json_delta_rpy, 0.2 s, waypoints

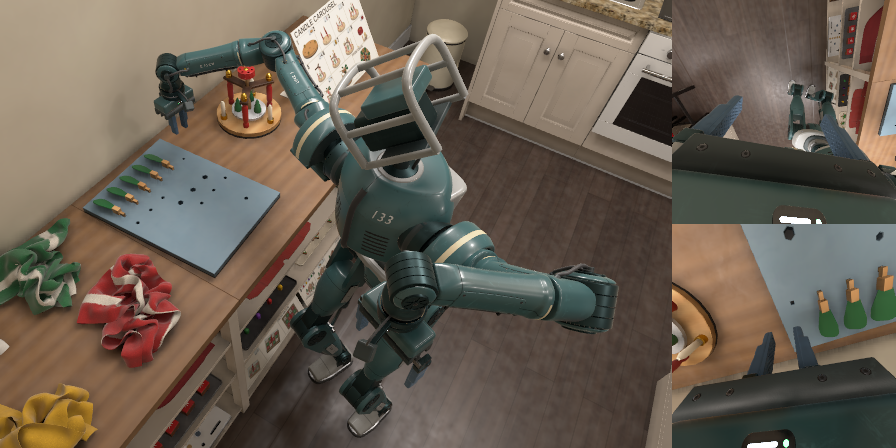R 229 -695 129, 0 -1 -100, 96 29 0, 27. L 333 303 449, 0 0 -100, 0 -100 0, 110. Base. Camera 674 512 1232, -43 -46 -78, -79 61 8

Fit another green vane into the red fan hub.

{"right": {"position": {"x": 44.5, "y": 15.5, "z": -22.6}, "rotation": {"roll": 0.1, "pitch": -0.2, "yaw": 4.2}}, "left": {"position": {"x": 0.4, "y": -0.1, "z": -0.2}}, "base": {"forward": 0.0, "left": -0.1, "turn_left": 0.0}}
